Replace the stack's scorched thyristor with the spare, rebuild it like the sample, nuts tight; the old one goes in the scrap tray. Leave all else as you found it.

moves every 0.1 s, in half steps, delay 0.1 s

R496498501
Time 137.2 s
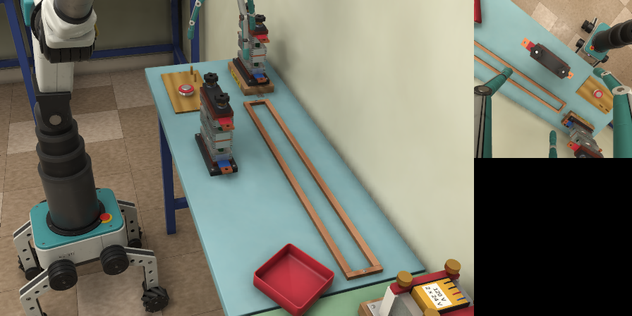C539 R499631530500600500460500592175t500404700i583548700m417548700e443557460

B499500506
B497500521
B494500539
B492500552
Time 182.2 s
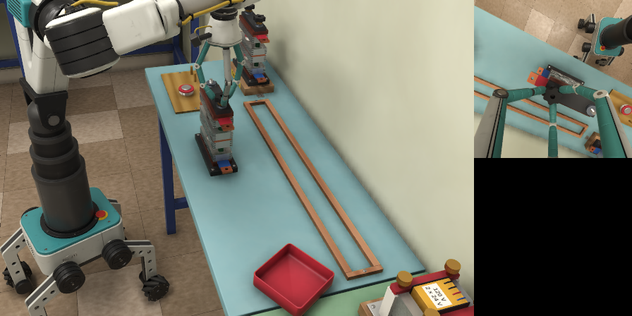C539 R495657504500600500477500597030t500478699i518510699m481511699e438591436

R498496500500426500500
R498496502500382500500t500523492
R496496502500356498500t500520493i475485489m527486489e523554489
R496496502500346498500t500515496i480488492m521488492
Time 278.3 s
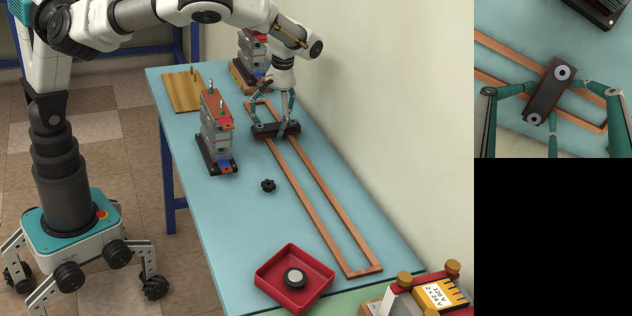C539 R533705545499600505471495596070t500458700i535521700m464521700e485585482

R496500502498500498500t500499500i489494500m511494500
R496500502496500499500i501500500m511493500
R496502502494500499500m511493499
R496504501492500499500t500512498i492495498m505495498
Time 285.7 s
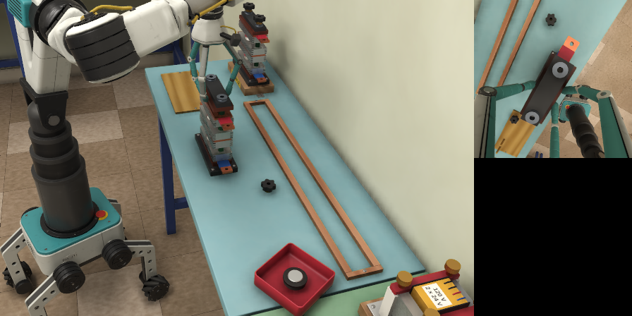C539 R487662516500600499404500471047t500455699i519514698m483514697e445594438

R496510502
R496510502
R496512501
R496510501
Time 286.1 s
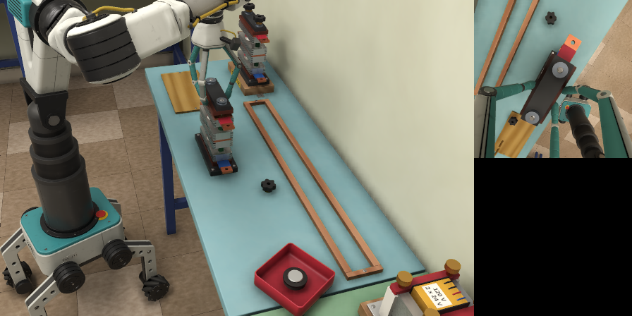C539 R487665516500600499404500471047t500455699i519514698m483514697e445595438

R496506501
hold
hold
hold
R498498502t500514498i500494499m501494499
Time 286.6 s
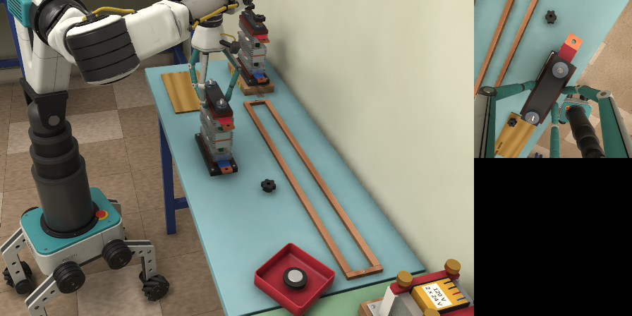C539 R487666516501600499404500471049t500454699i519516698m484516698e445595438

Rt500501500i500500501m500500501
Rt500499500i501500500m499500500
Rt500498500i502500500m498500500
Rt500498500i503500500m497500500
Rt500498500i504500500m496500500
Rt500492500i515506501m484505501
Rt500494500i521509501m475509501
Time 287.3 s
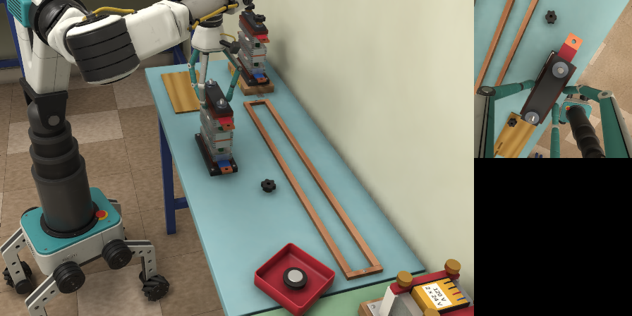C539 R487666516501600499404500471055t500451699i523516698m480517698e445595438

Rt500498500i515506501m482507501
R496498501t500502501m493502501
R496488501t500496501i506503501m495502501
R496472501t500497500i505503500
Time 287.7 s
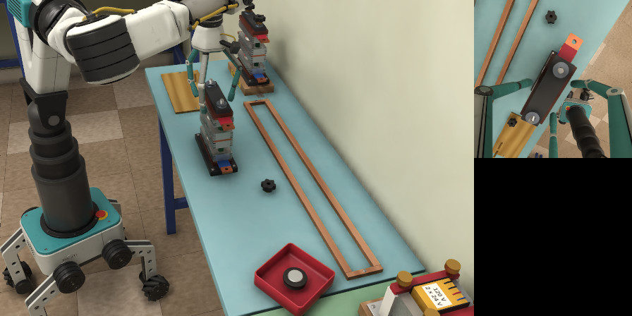C539 R487666516501600499404500471085t500447700i541524699m459524699e445595438

R500446498t500499500
R507418493t500503500
R524406479500486500500t500505500i495497500m505497500
R547416458500462500500t500509500i490494500m510494500
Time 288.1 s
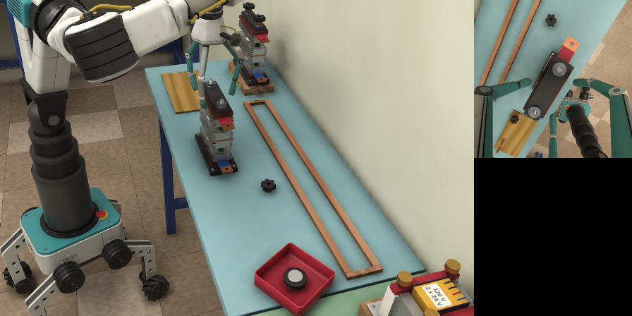C539 R488658515501600499404500470092t500446700i545526699m456526700e444593438

R569448439500434502500t500512500i490494500m510494500e493504495
R583490425500406502500t500512500i490494500m510494500e497518490
R587524420500388500500t500512500i490494500m510494500
R588546418500376500500t500512500i496498500m505497500
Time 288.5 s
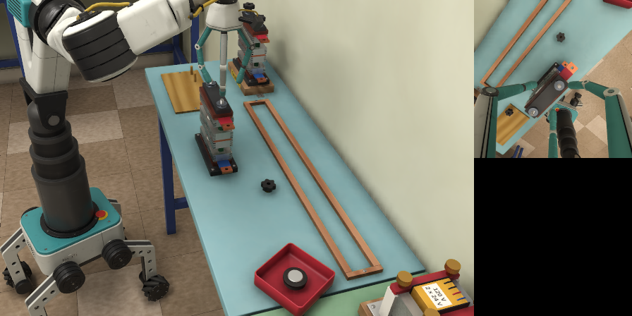C539 R499650505500600500422500438063t500461700i532519699m468518700e444595437

R587560420500372500500t500506500i496498500m504498500
R585568421500370498500t500502499i497498500m504498499
R577580428500374498500t500507498i489493498m512493497
R568590435500386498500t500501500i500499500m501499500
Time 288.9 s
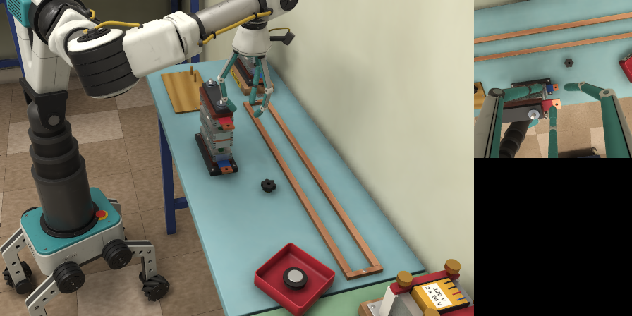C539 R514661492499600501481501402047t500469699i526515699m475514699e446602435

R558604446500410498500i501501501m497502501
R545616458500444498500
R530622470
R516622482
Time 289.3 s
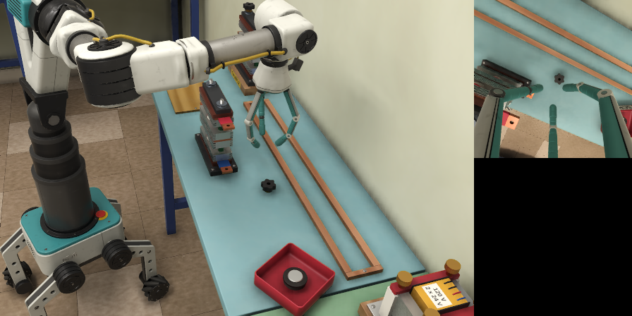C539 R524678483499600501528501404046t500470699i525515700m475515700e448606436

R505608493
R500584498
R496556501
R496530501
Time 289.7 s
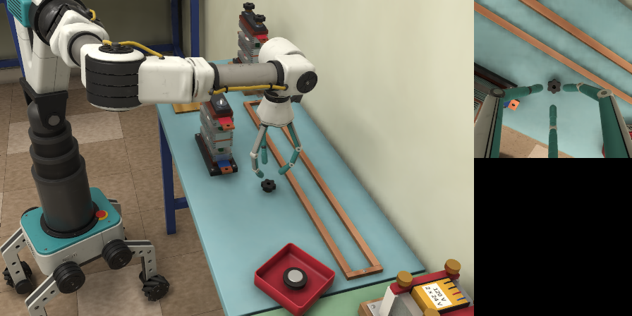C539 R525695482499600500530500405046t500470699i525515700m475515700e450607436

hold
hold
hold
hold
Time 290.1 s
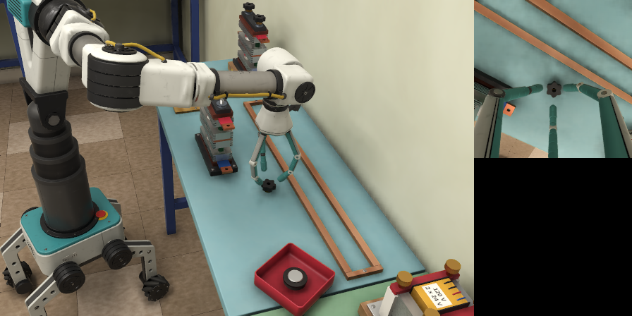C539 R525698482500600500530500405046t500470699i525515700m475515700e450607436

R500512500
R502528500
R502540500e515518504
R502540500e512520502
R500528500
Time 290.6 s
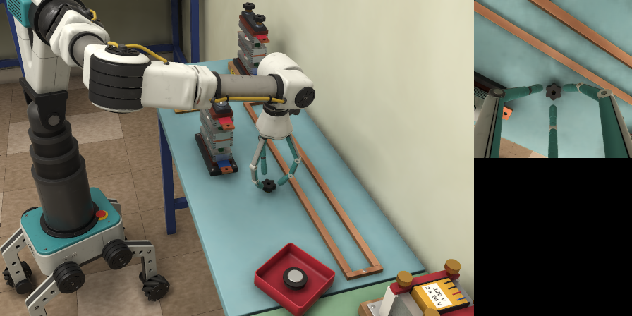C539 R526703482500600500530500405046t500470699i525515700m475515700e451609436

hold
hold
Rt500503500i497498500m502498500
Rt500505500i495497500m504497500
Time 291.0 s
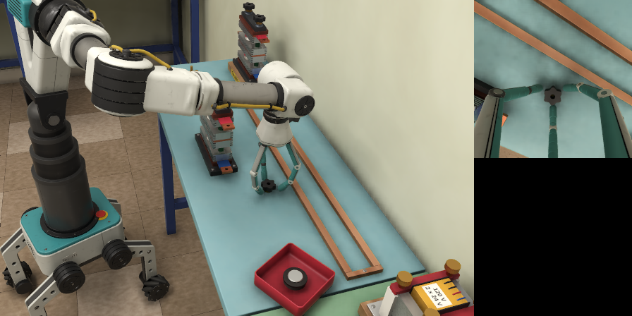C539 R526706482500600500530500405046t500470699i525515700m475515700e452610436

Rt500505500i495497500m504497500
Rt500505500i495497500m504498500
Rt500505500m504498500
Rt500507498i490494497m510495497
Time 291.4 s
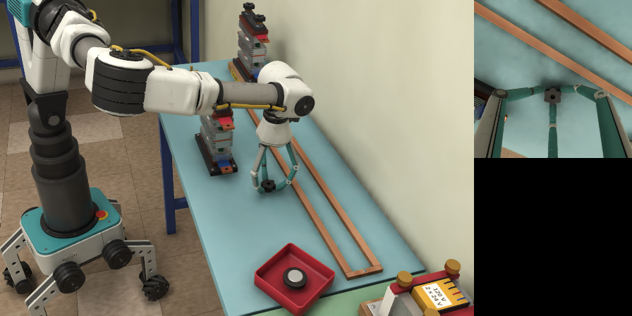C539 R526706482500600500530500405035t500476700i520512700m479512700e452610436

Rt500514495i481489492m519489493
Rt500520493i473484488m526485489
hold
Rt500518494i476485490
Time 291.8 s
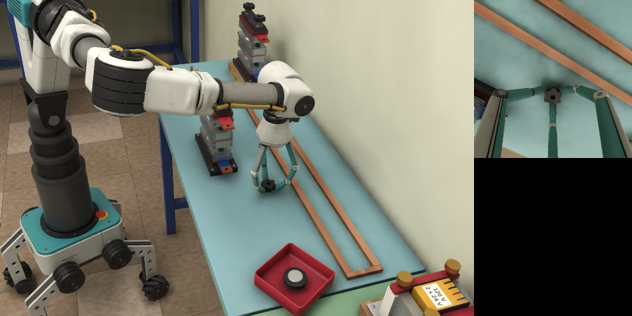C539 R526706482500600500530500405030t500479699i518511699m480511699e452610436

hold
hold
R496482501
R496462502
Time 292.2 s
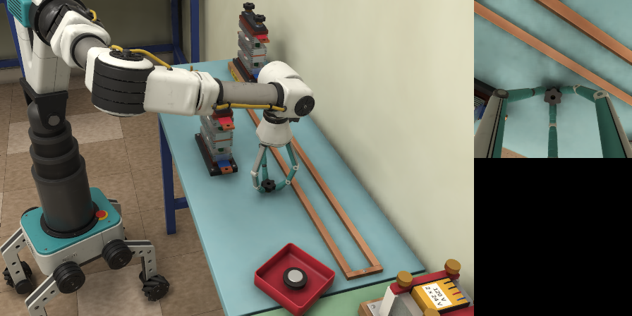C539 R526706482500600500530500405030t500479698i518511699m480511699e452610436

R495430505
R491406507
R483386512500498500500
R472376518500492500500
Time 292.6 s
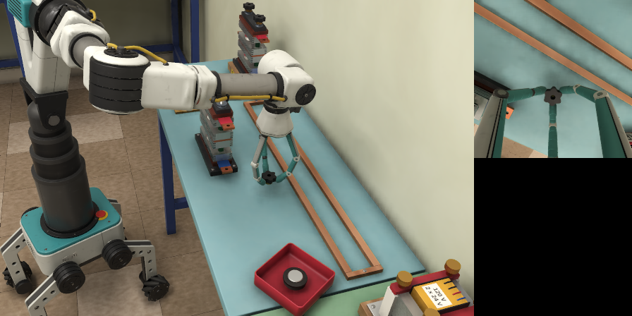C539 R526695482500600500530500405030t500479698i518511699m480511699e449607436

R461374527500458500500e483490494
R452376532500420500500e485496494
R441382542500390500500e487502494
R433390547500376500500
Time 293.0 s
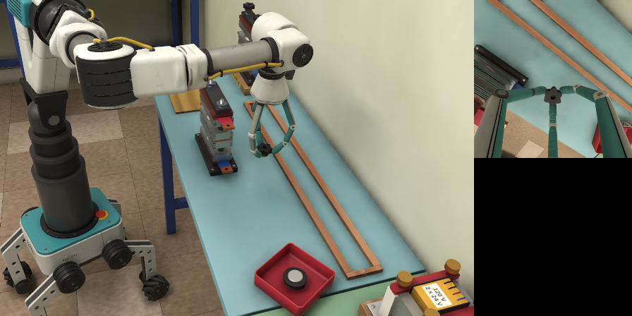C539 R520676486500600500554500416030t500479698i518511699m480511699e446605434

R426396552500372500500
R422400554500370500500e492482501
R420404556498370502500i476484490m526487490e489460505
R420410556498374502500e483444508
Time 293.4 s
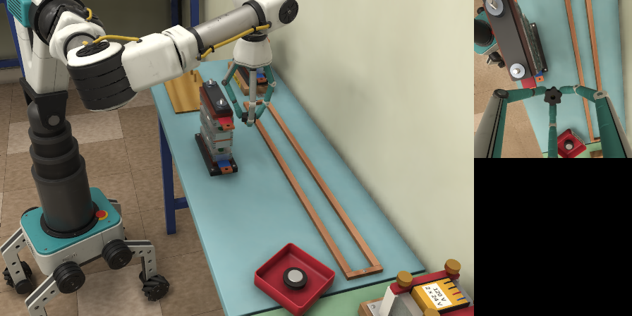C539 R508659495501600501596499472030t500479698i518511699m480511699e444603434

R424436554498390502500e487458508
R432466549500412502500
R452500534500444502500
R472522520
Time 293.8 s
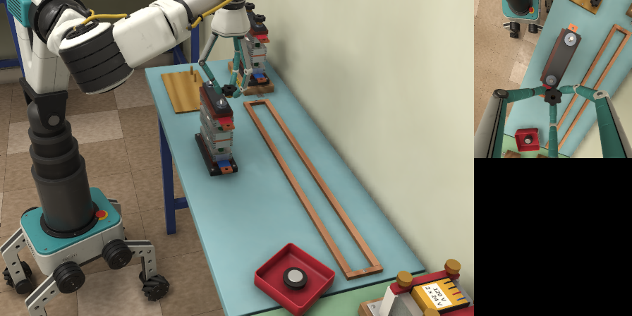C539 R497649503500600500595500531030t500479698i518511699m481512699e443598435

R487522508
R494514503502498500500
hold
hold
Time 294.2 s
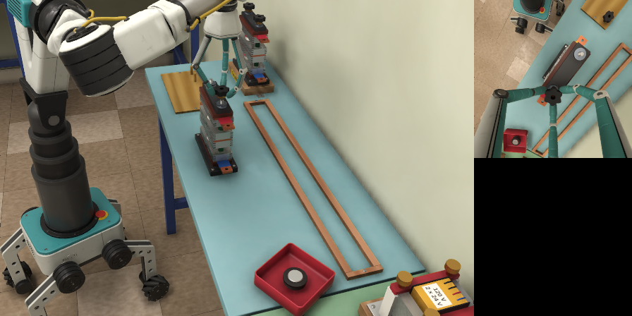C539 R495653505500600500592500538030t500479698i518511699m481512699e442599435

Rt500517495i475485490m526485490
hold
R498500500
R498506500
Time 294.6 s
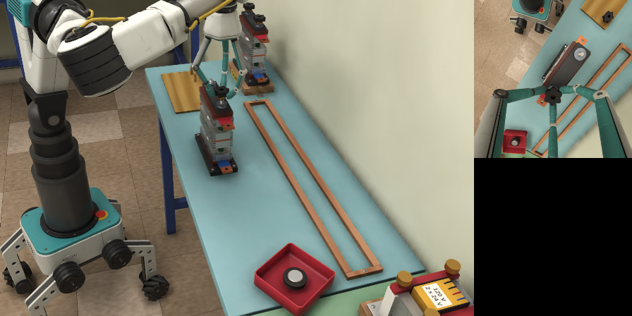C539 R495653505500600500592500538030t500479698i518511699m480511699e442599435

R498510500
R498514500
R498512502500526500500
R496506502500572500500
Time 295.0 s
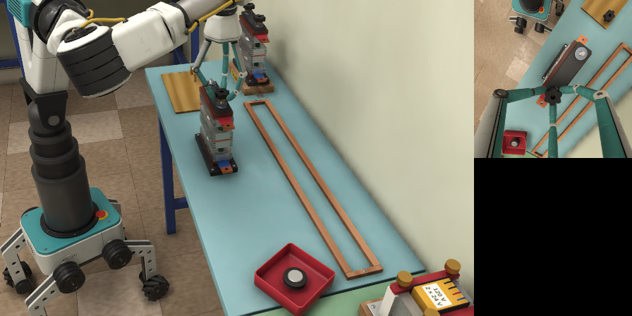C539 R495655504500600500593500538030t500479698i518511699m480511699e442599435

R496502502500616500500
R496498501500642500500
R496496501500652500500
R496496501500656500500e468434516
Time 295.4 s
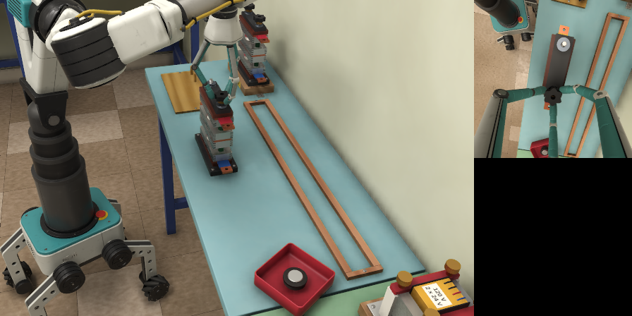C539 R495656504500600500597500478030t500479698i518511699m481512699e438592436

R496498501500658500500
R494498503500658500500i474486490
R494498503500658500500e466424533
R494498501500658500500
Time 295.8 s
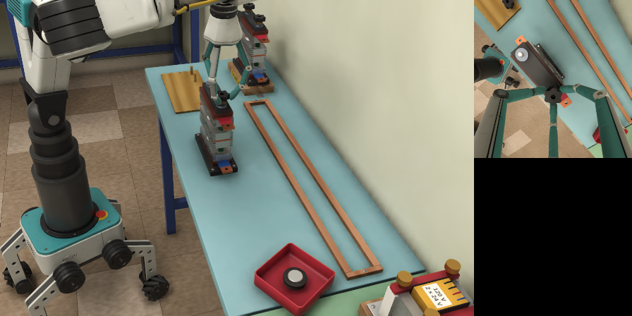C539 R495656504500600500545500411030t500479698i519511699m482512699e433580440

R494496501500658500500e472436534
R494496501500658500500i473487489m524484490e481456525
R496498501500658500500e491478511
R496498501500656500500e498496502
